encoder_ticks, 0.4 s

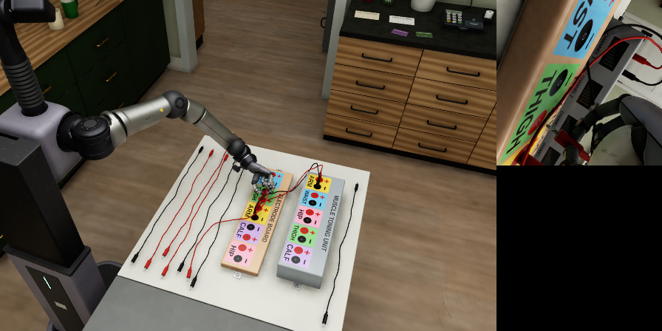R joints 89 20 -31 62 -52 -50 63, 332 -588 63, -83 -35 -43, 40 -91 -4, 1, tips 15 28 91, 17 46 93, 5 38 53, -9 37 47. Torso joints 826. Base. Camera -641 -885 1185, 67 25 -69, 35 -94 1
3055,2270,1696,2753,1458,1484,2759,1,15,28,91,17,46,93,5,38,53,-9,37,47,826,0,0,2048

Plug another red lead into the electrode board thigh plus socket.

3020,2280,1709,2705,1456,1448,2697,0,17,37,88,17,38,88,5,38,53,-9,37,47,826,0,0,2048
